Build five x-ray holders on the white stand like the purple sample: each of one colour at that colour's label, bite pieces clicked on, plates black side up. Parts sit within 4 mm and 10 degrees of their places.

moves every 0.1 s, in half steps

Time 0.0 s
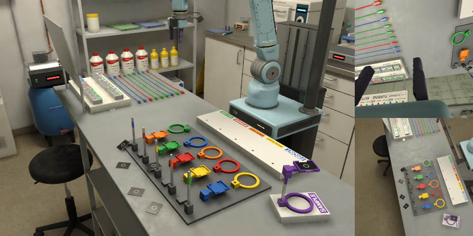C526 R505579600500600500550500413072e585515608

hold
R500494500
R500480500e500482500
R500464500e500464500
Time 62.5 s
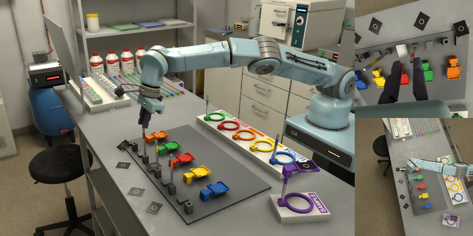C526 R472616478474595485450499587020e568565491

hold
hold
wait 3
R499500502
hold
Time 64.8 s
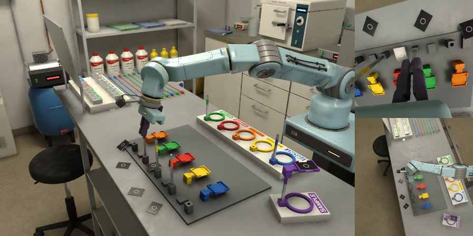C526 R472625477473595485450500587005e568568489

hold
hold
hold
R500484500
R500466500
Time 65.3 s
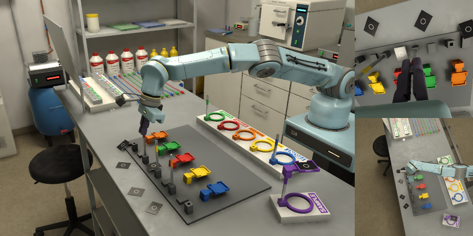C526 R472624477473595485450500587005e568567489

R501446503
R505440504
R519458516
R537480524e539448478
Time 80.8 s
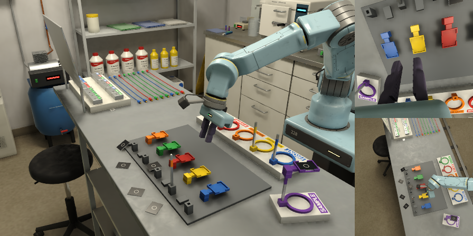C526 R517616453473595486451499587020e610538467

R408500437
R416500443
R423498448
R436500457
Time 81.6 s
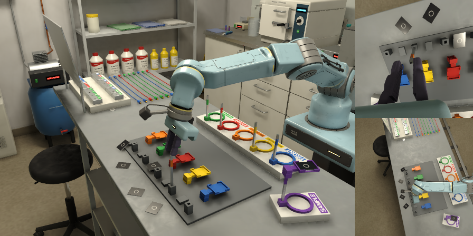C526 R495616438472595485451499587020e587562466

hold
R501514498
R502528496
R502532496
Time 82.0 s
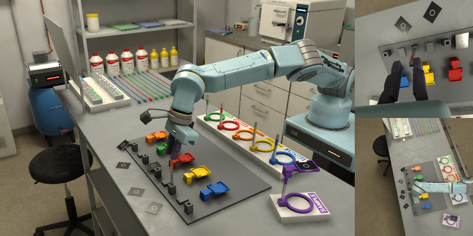C526 R495620437472595485451499587020e588563466

R502528496
R501522498
R500518500
R500510500
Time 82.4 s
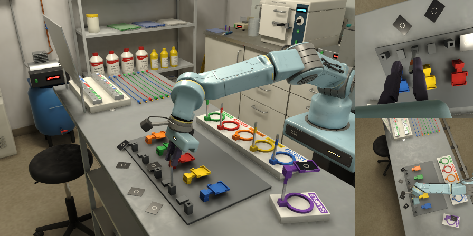C526 R495625437472595485451499587020e588565465

hold
hold
R500500500500500500480
hold
hold
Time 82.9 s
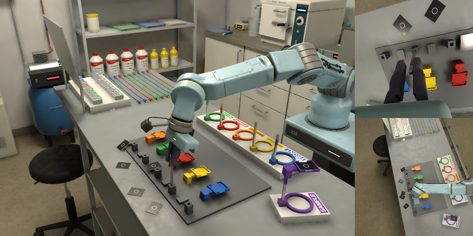C526 R495625437472595485451499587013e588565465

hold
hold
hold
hold
hold
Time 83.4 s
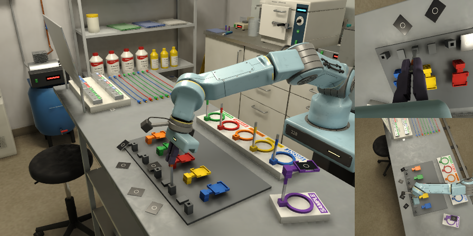C526 R495625437472595485451500587005e588565465

R500484500
R500466500
R499446502
R502440505
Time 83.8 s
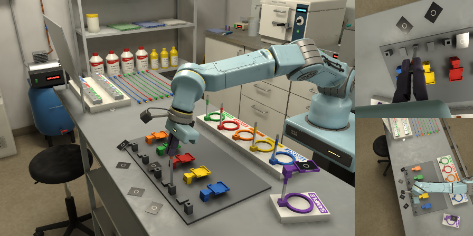C526 R495616437472595485451499587005e588562466

R515458520
R532482535
R549494552
R557498567
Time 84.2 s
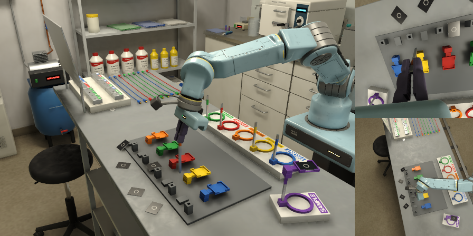C526 R501612444472595485451499587005e595551466

R565500577
R573500585
R580500593
R585500602
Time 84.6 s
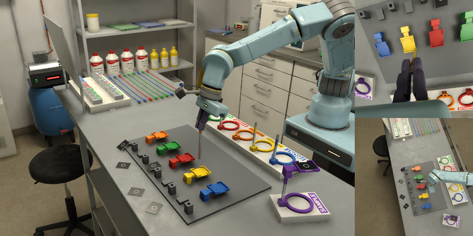C526 R520613465472595485451499587005e608534472

R588500605
R588500605
R587500602
R587500602
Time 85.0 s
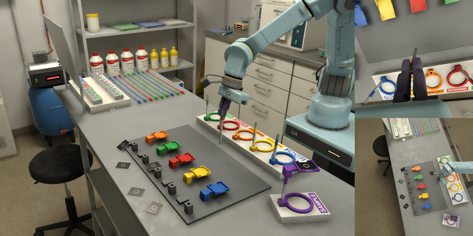C526 R539613488472595485451499587005e619519486

R584500599501498498500
R569500583
R549502560
R526502534
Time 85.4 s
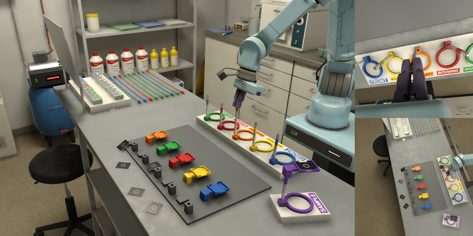C526 R553613503473595484450500586005e626509500

R508502515
R500502504
hold
R500500500
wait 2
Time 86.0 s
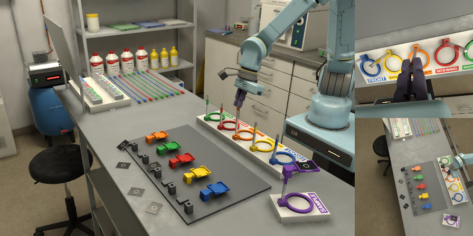C526 R554614504473595485450500587005e626509502

R499504497
R499510497
R500512500
R500510500
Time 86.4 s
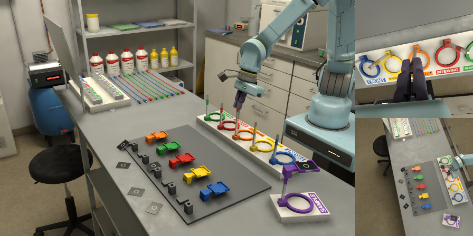C526 R554615504473595485450500587005e625509501

R500510500
R500512500
R502512501
R502512501
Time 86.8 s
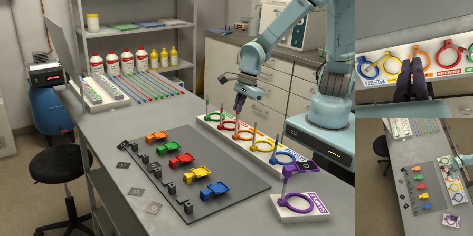C526 R554617504473595485450500586005e623510500

R500510500
R500510500
R501512498
R500508500
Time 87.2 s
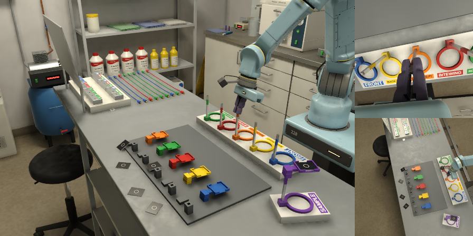C526 R554620504473595485450500587005e621511500

hold
hold
R500512500
R500522500
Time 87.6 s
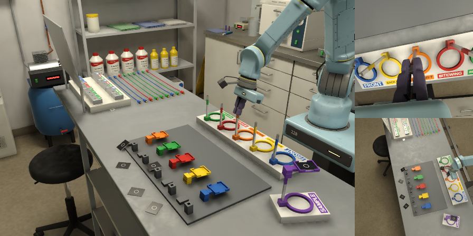C526 R554621504473595485450500587005e620511500

R500522500
R500518500500500500510
R500510500500500500509
R500504500
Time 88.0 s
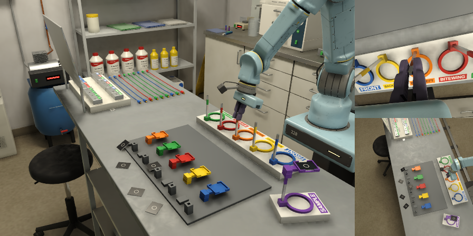C526 R554625504473595485450500587013e617513499

hold
hold
hold
R499484502
R498466504
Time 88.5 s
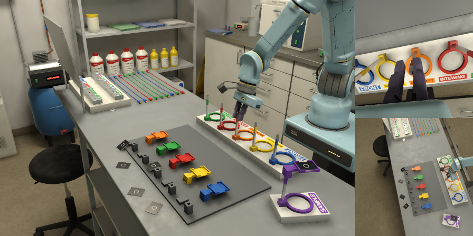C526 R554624504473595485450500586015e618512499

R498458504
R495462497500500500521
R477476487
R458494476
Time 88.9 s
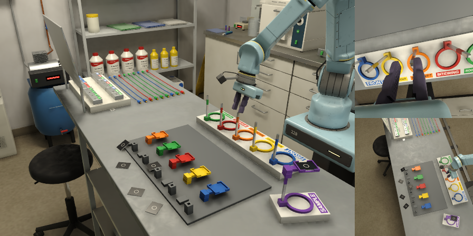C526 R553617504473595484450500586022e622511500

R426508461502502496500
R401518447
R387538436502500496500
R383554434502500496500
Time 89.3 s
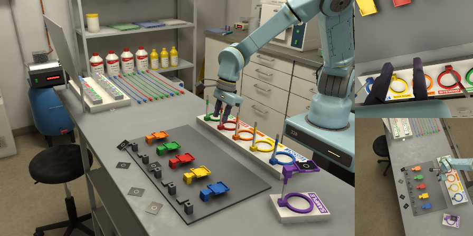C526 R532620493475596486451500587036e609523486

R381566433502500496500
R383570434502500496500
R389570439502500496500
R401564447501500498500
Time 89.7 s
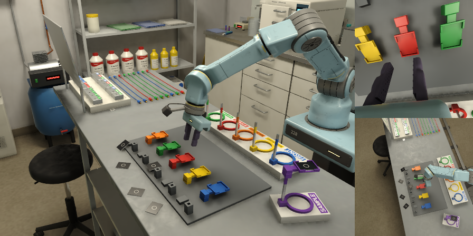C526 R506635479479597488451500587036e589547476

R426548461
R455530474500500500500
R479512488
hold
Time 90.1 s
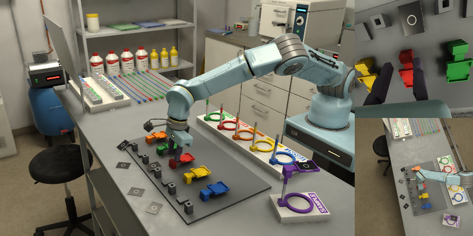C526 R495643473480597489451500587036e581561474

hold
hold
R501512498
R502524496
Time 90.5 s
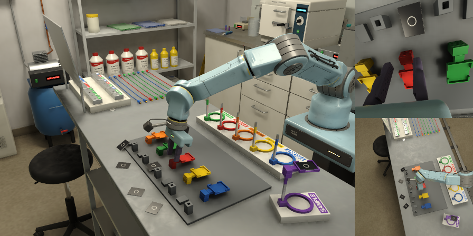C526 R495643473480597489451500587036e580561474

R502528496499498502500
R501524498
R500520500
R501516498
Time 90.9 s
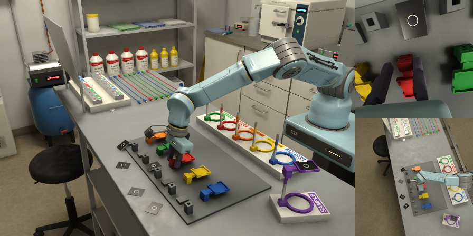C526 R495649473479597488450500587036e580563474

R501508498
R501502498
R500500500502500501464
hold
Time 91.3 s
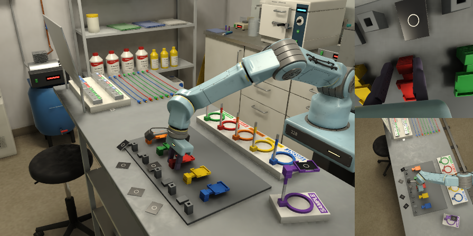C526 R495650472479597489450499587035e580564473

hold
R500500500
hold
hold
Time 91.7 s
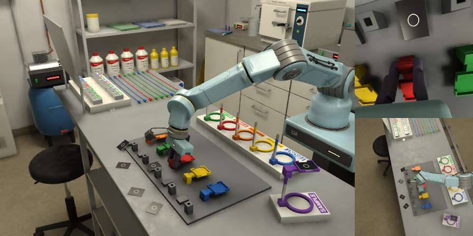C526 R495650472479597489450499587023e580564473

hold
hold
R500484500
R501464503
R507432508
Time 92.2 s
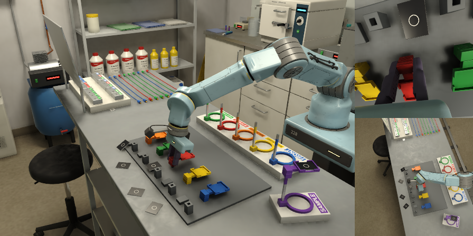C526 R495646472479597489450499587023e581562474

R516408518
R536390546501500498500
R557390571502500496500
R575404590503500495500
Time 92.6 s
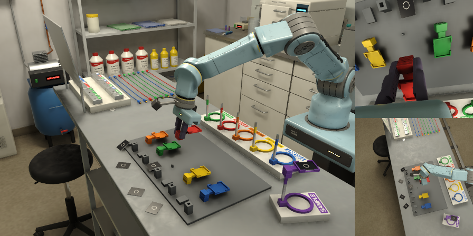C526 R501627479479597489450499587023e589544479

R586426600503500493500
R588458605503500493500
R589484606503500493500
R589496606503500493500
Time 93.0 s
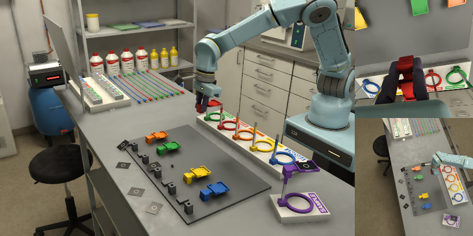C526 R522613504483598491450500587023e601526489

R588500605503500493500
R578502594503500493500
R562502575
R541502550504502497500
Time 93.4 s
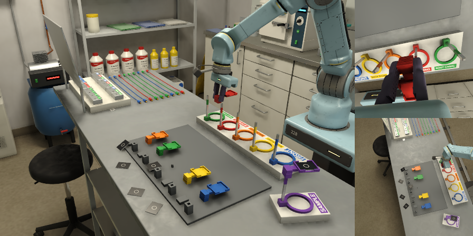C526 R539613523487599492450500586023e607517500

R523500526
R507502508501500498500
hold
hold
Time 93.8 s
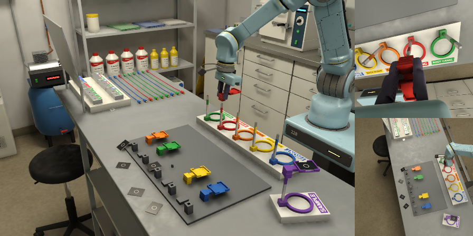C526 R542614527488599493450500587023e608516501

hold
hold
R500504500
R502508501
R502512501
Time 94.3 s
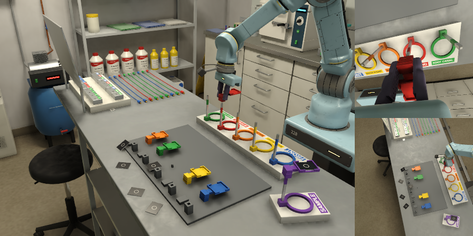C526 R542614527488599493450500587023e608516501

R500512500
R500512500
R500512500
R500510500
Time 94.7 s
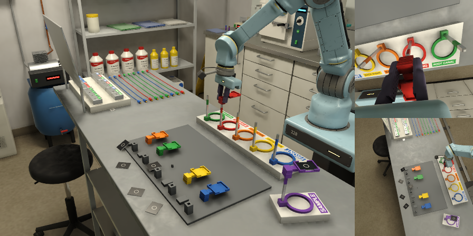C526 R542617527488599493450500587023e606517501

R500510500
R499510502
R499512502
R499512502
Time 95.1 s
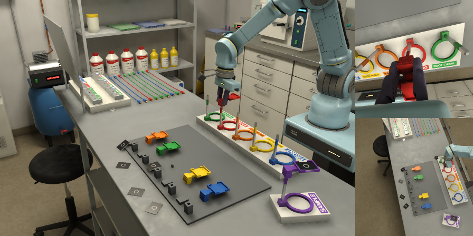C526 R542619527488599493450500587023e605518501

R500512500
R498514499
R500518500
R500518500
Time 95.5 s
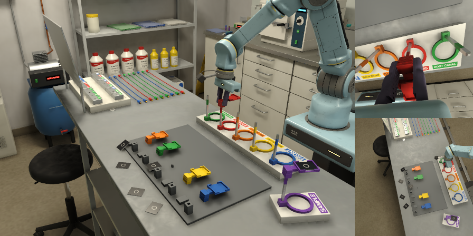C526 R542620527488599492450501587023e604518501

R498500499
hold
hold
hold
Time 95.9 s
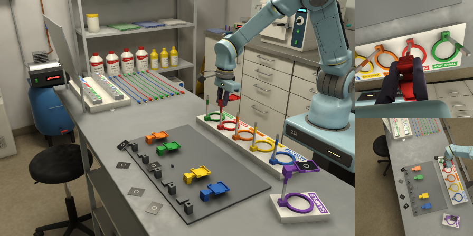C526 R542620527489599493450500587023e604518501

hold
hold
R500502500502500501510
R500502500502500501508
hold
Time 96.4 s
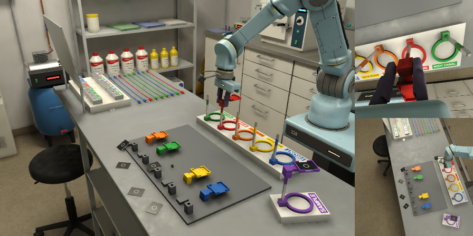C526 R542620527489599494450500587032e604518500

hold
hold
hold
R498484504
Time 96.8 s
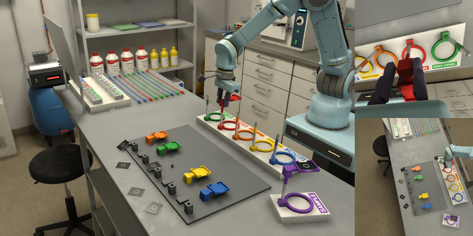C526 R542620527489599494450500587031e604518500

R496468505
R496464500
R492472494499500502505
R471484482
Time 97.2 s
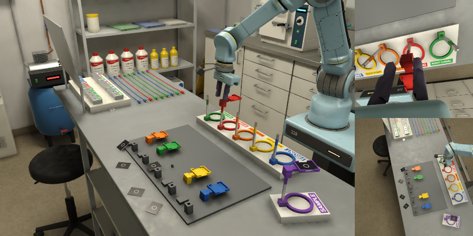C526 R540613527487599493450500587034e608516501

R446498468499500502500
R416518449496500503500
R397532436496500505500
R385550430497500505500
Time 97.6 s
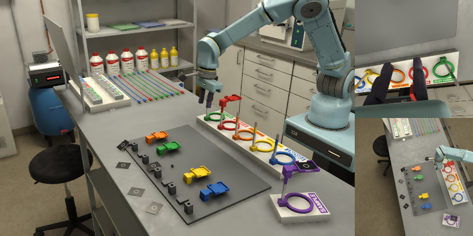C526 R521617515485599492450500587036e597525495

R382566427497502507500
R382574427497502507500
R384574428497500507500
R394572435497500507500
